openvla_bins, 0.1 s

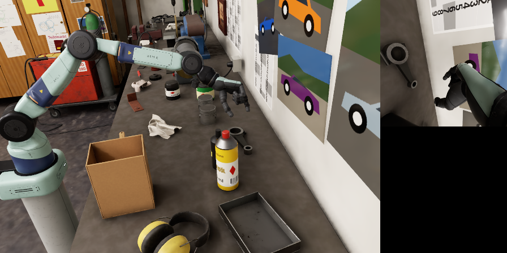R 177 -57 1092, 35 92 -18, 90 -28 33, 35, tips 15 12 124, 15 81 126, 6 44 74, -10 40 66, -22 39 60. Camera 664, -9 -87 -49

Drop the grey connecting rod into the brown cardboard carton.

133 142 134 130 136 131 94 128 128 128 128 128 128 128 128 128 128 128 128 128 128 128
